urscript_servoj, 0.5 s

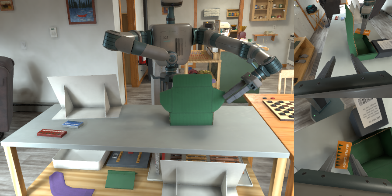R joints 97 32 -111 119 -94 72 -45, 506 -121 924, 0 0 -100, 75 66 0, 57. L joints 80 22 -80 42 129 -84 91, 759 103 997, -18 -75 -64, -97 24 0, 64. Torso joints 742. Base. Camera 1819 -483 1401, -94 15 -32, 17 98 -4
servoj([1.6899, 0.5556, -1.9360, 2.0766, -1.6338, 1.2542, -0.7821]) # right
rq_move(142) # right
servoj([1.3919, 0.3897, -1.3906, 0.7261, 2.2535, -1.4716, 1.5801]) # left
rq_move(128) # left
set_torso([0.742])
set_base([0.000, 0.000, 0.0000])

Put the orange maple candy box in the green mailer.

servoj([1.6665, 0.4538, -1.8997, 1.9563, -1.6085, 1.2675, -0.3976]) # right
rq_move(175) # right
servoj([1.3908, 0.3898, -1.3906, 0.7263, 2.2534, -1.4710, 1.5792]) # left
set_torso([0.743])
set_base([0.000, 0.000, -0.0004])
